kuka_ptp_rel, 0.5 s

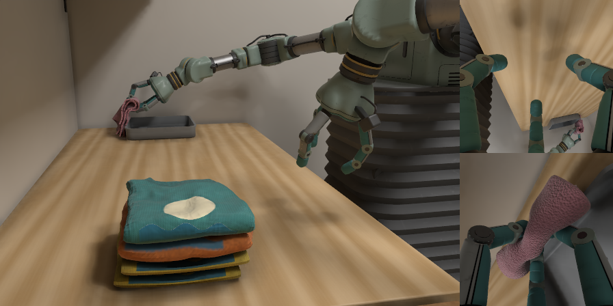R joints 75 57 -86 65 71 -22 -150, 742 -495 96, 87 1 -49, -49 1 -87, 10, tips 0 -17 145, 8 5 143, -10 7 144. L joints 116 75 -122 131 -106 68 64, 392 280 104, 20 -33 -92, 87 50 1, 79, tips 0 48 147, 41 -24 147, -41 -24 147. Torso joints 263. Base. Camera 681 962 289, -18 -95 -24, -98 18 0

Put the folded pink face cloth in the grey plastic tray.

R: PTP_REL {A1 -3.67, A2 3.50, A3 2.93, A4 6.40, A5 -8.75, A6 -0.89, A7 8.31}
R: GRIP(0.0)
L: GRIP(79.8)
